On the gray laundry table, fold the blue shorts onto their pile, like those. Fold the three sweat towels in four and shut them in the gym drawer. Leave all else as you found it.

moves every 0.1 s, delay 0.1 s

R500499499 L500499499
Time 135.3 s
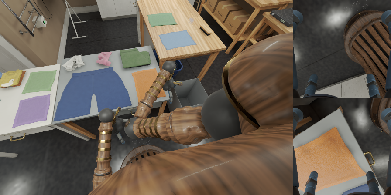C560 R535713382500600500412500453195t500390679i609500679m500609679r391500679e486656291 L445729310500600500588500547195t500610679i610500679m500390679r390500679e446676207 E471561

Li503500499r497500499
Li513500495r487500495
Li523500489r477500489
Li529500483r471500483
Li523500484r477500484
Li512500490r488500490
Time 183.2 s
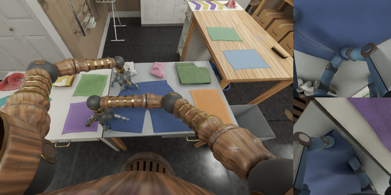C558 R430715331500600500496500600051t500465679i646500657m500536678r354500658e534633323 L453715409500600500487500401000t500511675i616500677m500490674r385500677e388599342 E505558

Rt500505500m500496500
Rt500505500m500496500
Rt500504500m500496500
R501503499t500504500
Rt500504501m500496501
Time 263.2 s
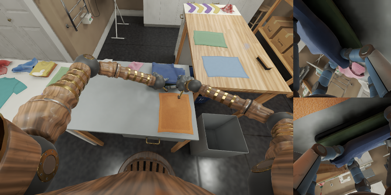C558 R569704412493573568468434567004t500493677i615500677m500516680r386500677e642622290 L515705420494573568507568427003t500507675i624500674m502485675r385500677e430602355 E505558

R495490499e500493508 L499497499t500483486i509500494m498529478r496500499
R495491500 L499497499t500503497m498507493r484500492
R496493500t500507495i504500498m500481488r496500498 L499497500t500524503i515500490m498483502r477500486
R497495499t500490500i516500492m500499495r484500491 L499497499t500529505i519500485m498474505r479500487
Rt500475502i520500488m500518499r478500487 L499497499t500530505m499471507r483500488
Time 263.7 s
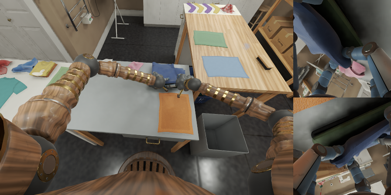C558 R568700412493573568468434567005t500492677i615500677m500516680r384500677e642620291 L515704420494573568507568427011t500515674i631500670m501484673r371500670e430602355 E505558

Rt500473502i522500486m501524501r475500483 Lt500517503i509500492m500485503
Rt500477501i518500487m501524503r483500487 L499501498t500515503m500496501
Rt500489500i511500492m500512501 Lt500513504
Rt500497500i505500495m500504500r496500497 Lt500514504i504500497r498500498
Lt500514505
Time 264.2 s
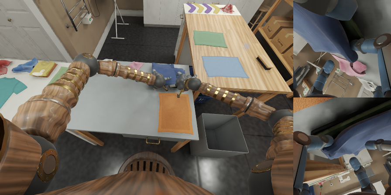C558 R568699412493573568468434567060t500460679i645500659m500540679r356500658e642620292 L515703421494573568507569428056t500535676i643500660m500459679r356500659e429601355 E505558

R498497496i501500499 L499502494t500515505i502500498
R498496492i503500497 L498501489t500515505
R498495488i503500497 L498500485t500516505
R498494486i505500496 L499499483
R498494485i503500497 L499498482e501499500
